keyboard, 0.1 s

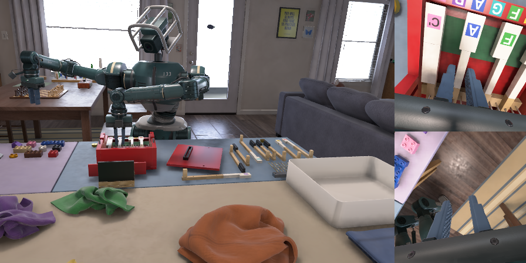R -776 331 1435, 0 100 1, -89 0 47, 28. L -328 460 1269, -1 100 -1, 98 1 20, 18. Base. Camera 507, 1 30 95, 100 -4 0

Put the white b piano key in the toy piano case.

L> r8 s1 z9
